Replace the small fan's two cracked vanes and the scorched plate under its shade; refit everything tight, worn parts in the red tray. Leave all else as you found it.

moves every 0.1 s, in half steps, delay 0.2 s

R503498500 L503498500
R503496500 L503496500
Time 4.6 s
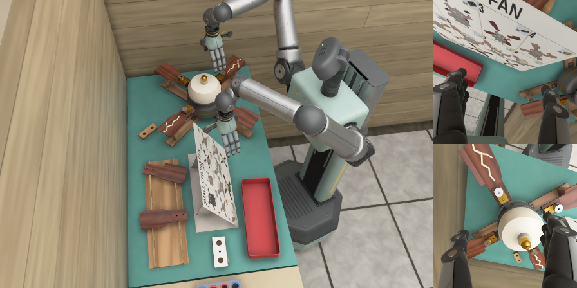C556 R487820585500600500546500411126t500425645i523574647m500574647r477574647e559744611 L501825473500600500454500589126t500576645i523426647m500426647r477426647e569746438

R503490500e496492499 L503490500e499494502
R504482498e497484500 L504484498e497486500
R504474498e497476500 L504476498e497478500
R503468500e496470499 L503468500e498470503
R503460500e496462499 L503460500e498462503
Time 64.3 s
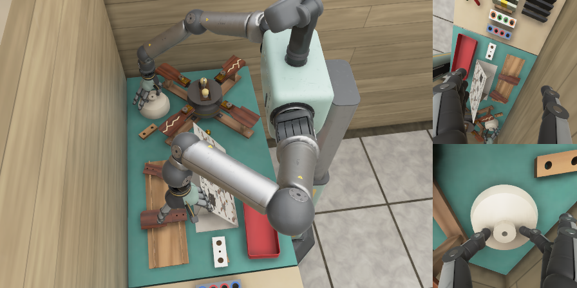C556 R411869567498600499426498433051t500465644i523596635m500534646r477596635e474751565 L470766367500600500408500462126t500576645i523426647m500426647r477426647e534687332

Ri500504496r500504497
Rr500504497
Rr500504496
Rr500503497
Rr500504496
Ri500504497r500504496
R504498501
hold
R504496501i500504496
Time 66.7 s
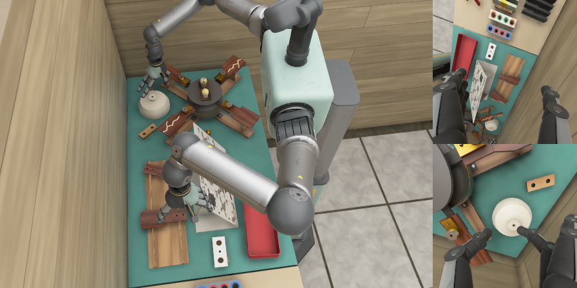C556 R429838560497600499416497447038t500470645i523600632m500526646r477598633e489730590 L470766367500600501408500462126t500576645i523426647m500426647r477426647e534687332

R610472478498528499500t500499500m500503500
R609488485498528499500i500502498
R609496492498528499500r500503497e563502536
R610502498498528499500e564500534
R599506502498524499500
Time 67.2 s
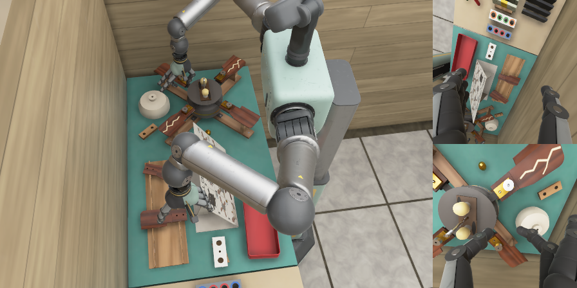C556 R454830555497600500405497468041t500470645i523603629m500529646r477601631e504729600 L470766367500600501408500462126t500576645i523426647m500426647r477426647e534687332

R585516505500520500500r500503497
R564524507500516500500
R538524505498510499500
R519518504
R509508501500502500500
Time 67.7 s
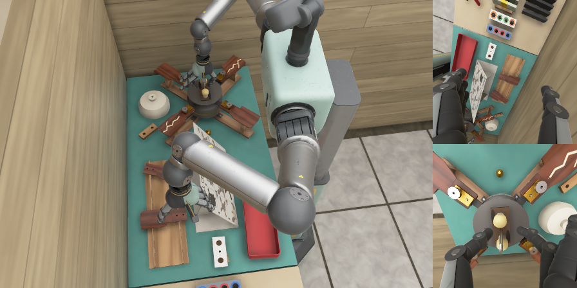C556 R477835557496600500401496488041t500470645i523602629m500529646r477600631e522732608 L470766367500600500408500462126t500576645i523426647m500426647r477426647e534687332

R504502501
hold
hold
R503514500
R501532498500498500500
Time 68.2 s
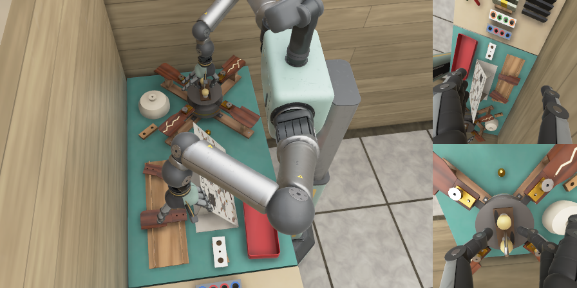C556 R478836557497600500401497489041t500470645i523602629m500529646r477600631e522732608 L470766367500600500408500462126t500576645i523426647m500426647r477426647e534687332

R501540498
R501536498t500501500m500499500r500503498
R502528501t500505500m500496500
R504520501t500508500m500492500
R503508500t500510500m500490500
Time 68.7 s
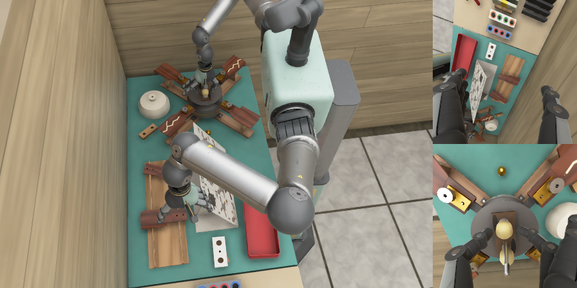C556 R478846557497600500401497488039t500471645i523602629m500528646r477601630e519735607 L470766367500600500408500462126t500576645i523426647m500426647r477426647e534687332

Rt500507499i500498501m500490498r500499501
Rt500516494i500494505m500475490r500494505
Rt500526488i500494505m500461479
Rt500528486i500494505m500459476r500494505
Rt500529486i500494505m500458476r500494505
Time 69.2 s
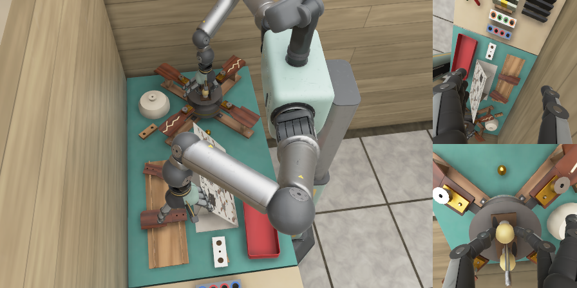C556 R478847557497600500401497488026t500477644i523599632m500521646r477599632e518735606 L470766367500600500408500462126t500576645i523426647m500426647r477426647e534687332

Ri500493505m500459476r500493505
Ri500493504r500493505
Rt500528487i500493504r500494504
R500496500i500493504m500459477r500494504
Ri500493504
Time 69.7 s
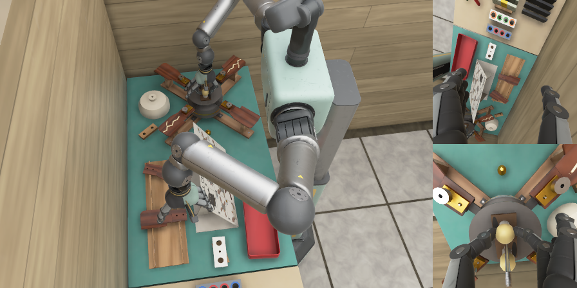C556 R478847557497600500401497488025t500478644i523588640m500520646r477589640e518735606 L470766367500600500408500462126t500576645i523426647m500426647r477426647e534687332

Ri500493504
hold
Ri500496502m500460477
R500492500
R500486500
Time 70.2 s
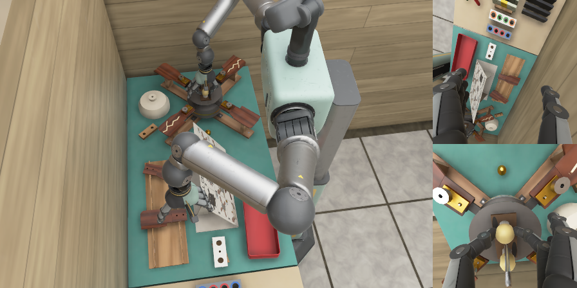C556 R478847557497600500401497488025t500478644i523580645m500520646r477585642e518735606 L470766367500600500408500462126t500576645i523426647m500426647r477426647e534687332

R500480500
R503480500
R503480500
R503482500
R503482500
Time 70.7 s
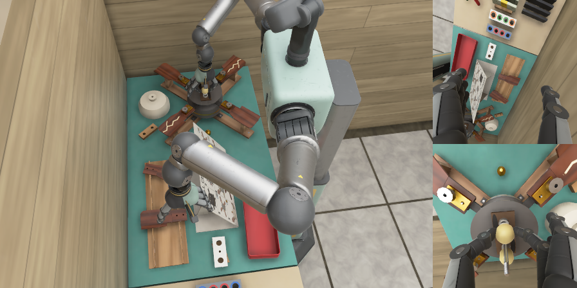C556 R477843557496600500401496488024t500478644i523578645m500520646r477585642e520734607 L470766367500600500408500462126t500576645i523426647m500426647r477426647e534687332

R503482500
R503486500
hold
hold
hold
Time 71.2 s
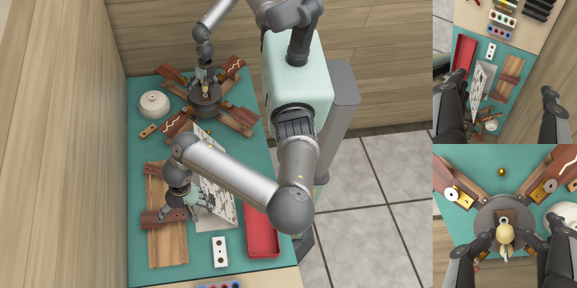C556 R477839557497600500401497488024t500478644i523578645m500520646r477585642e521733607 L470766367500600500408500462126t500576645i523426647m500426647r477426647e534687332

hold
hold
R503500500
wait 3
R492498494500494500500
R480498490500488500500
R458498482500476500500e450494481
R437498474500462500500e433492474
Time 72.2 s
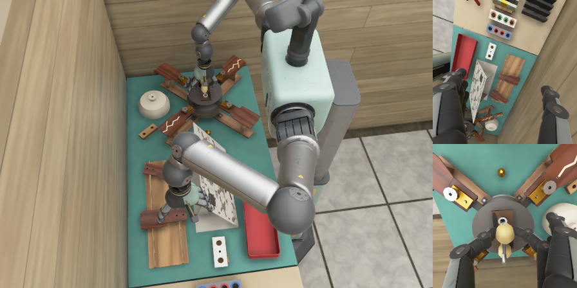C556 R475839556497600500401497483024t500478644i523578645m500520646r477585642e518733607 L470766367500600500408500462126t500576645i523426647m500426647r477426647e534687332

R415498464500450500500e418496463
R402500459500442500500e407496451
R395498454500438500500e406492442
R392498455502436501500e407494433
R392506455502436501500e409500425
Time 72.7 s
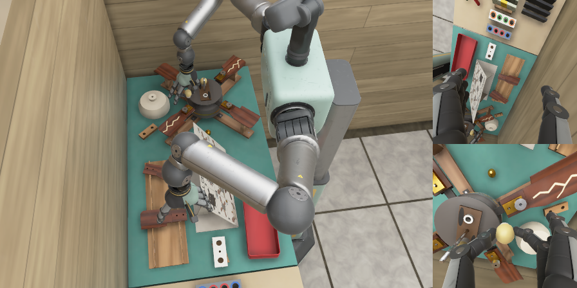C556 R452840546498600498420497441024t500478644i523578645m500520646r477585642e497731595 L470766367500600500408500462126t500576645i523426647m500426647r477426647e534687332

R394516456500436500500e416504418
R392532455500436500500e416516405
R394550456500436500500e421526391
R397566458500438500500t500526488i500499500m500461478e429542380
R402570462500442503500e439552372
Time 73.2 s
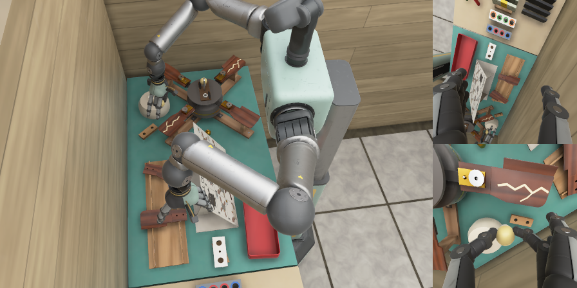C556 R426845534499600497462497408023t500479644i523578645m500520646r477585642e478732578 L470766367500600500408500462126t500576645i523426647m500426647r477426647e534687332

R417568468500452503500t500525489m500462479e458558374
R431556473500460503500e473566377
R453540483500472503500e488562400
R476524492500484503500e498548434
R490510500e500530463
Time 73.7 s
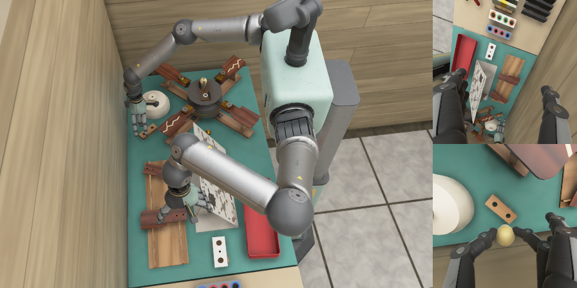C556 R403863524501600496507496400023t500479644i523577645m500520646r477585642e464746544 L470766367500600500408500462126t500576645i523426647m500426647r477426647e534687332

Re499512484
hold
hold
hold
hold
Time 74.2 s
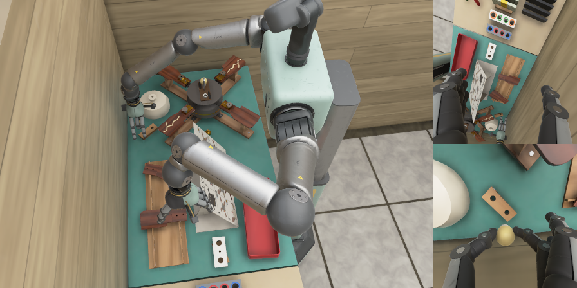C556 R400866523500600497512497401023t500479644i523577645m500520646r477585642e464752536 L470766367500600501408500462126t500576645i523426647m500426647r477426647e534687332

R506498502500498500500
hold
R505498504
hold
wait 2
R518514496
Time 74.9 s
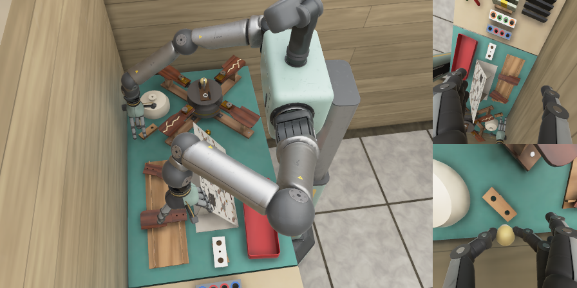C556 R400866523500600497513497401023t500479644i523577645m500520646r477585642e464752537 L470766367500600501408500462126t500576645i523426647m500426647r477426647e534687332

R527532490
R523540492
R514536495
R508530499
R506518499
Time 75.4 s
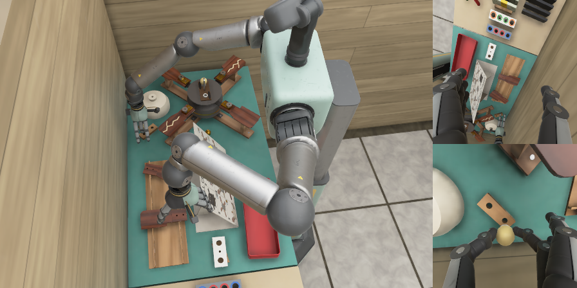C556 R404874521500600497513497401023t500479644i523577645m500520646r477585642e465757536 L470766367500600501408500462126t500576645i523426647m500426647r477426647e534687332

R503508502
R503500502
hold
hold
hold
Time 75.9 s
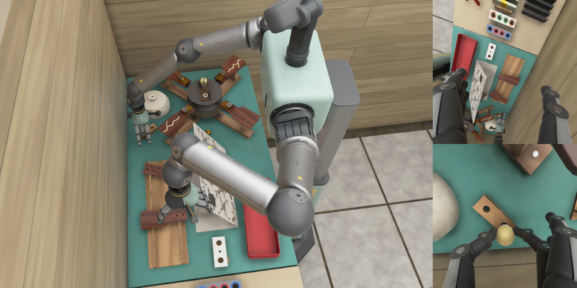C556 R404876521500600497513497401023t500479644i523577645m500520646r477585642e466759533 L470766367500600501408500462126t500576645i523426647m500426647r477426647e534687332

R506502502
R505506504
R503508502
R503506502
R504504501
R504502501
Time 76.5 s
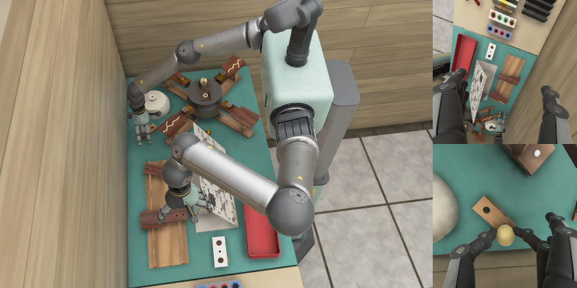C556 R405878521500600497513497401023t500479644i523577645m500520646r477585642e466761532 L470766367500600501408500462126t500576645i523426647m500426647r477426647e534687332

R504502501
R503502502
R503502502
R506502502
R506502502
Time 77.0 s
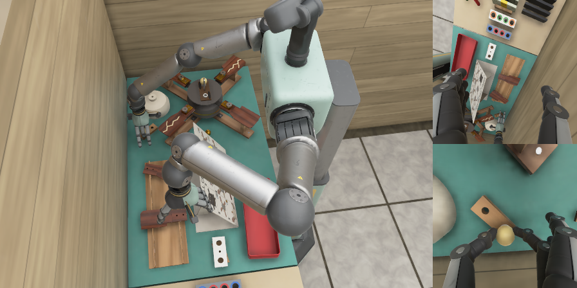C556 R404880521500600497513497401023t500479644i523577645m500520646r477585642e467763529 L470766367500600501408500462126t500576645i523426647m500426647r477426647e534687332

R503502502
R504496501
hold
R505498504
hold
